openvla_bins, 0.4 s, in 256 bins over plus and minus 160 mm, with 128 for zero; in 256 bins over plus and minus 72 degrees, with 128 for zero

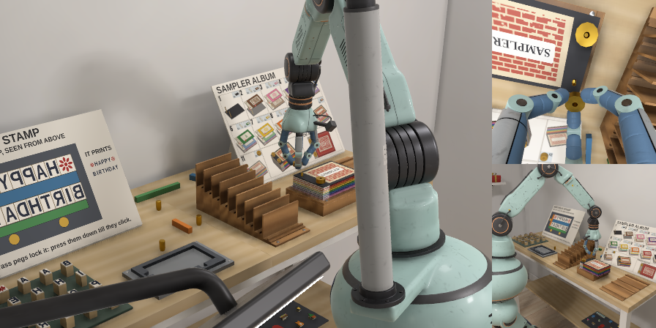R 136 -6 1897, 0 93 38, -90 16 -40, 18, tips 0 -15 146, 15 9 146, -16 9 146. Base. Camera 821, 1 -93 -38

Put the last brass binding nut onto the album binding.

135 133 126 128 128 128 6 128 128 128 128 128 128 128 128 128 128 128 128
